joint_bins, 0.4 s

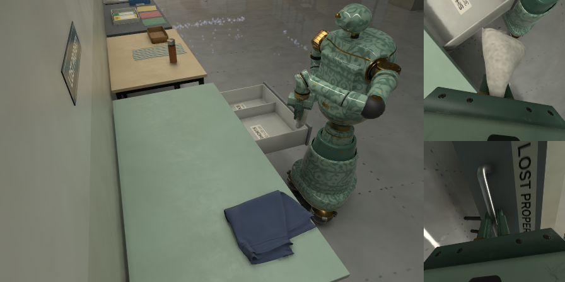R joints -36 46 -41 108 -79 -64 54, 213 -280 706, 93 0 -37, 37 0 93, 12. L joints 97 43 -82 107 135 -116 -32, 462 178 1000, -7 -7 -99, -72 69 0, 13. Torso joints 300. Base. Camera 1194 1154 1791, -22 -75 -63, -95 31 -3

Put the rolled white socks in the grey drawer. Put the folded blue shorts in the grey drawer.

128 128 128 128 128 128 128 92 128 128 128 128 128 128 128 21 128 128 128 128
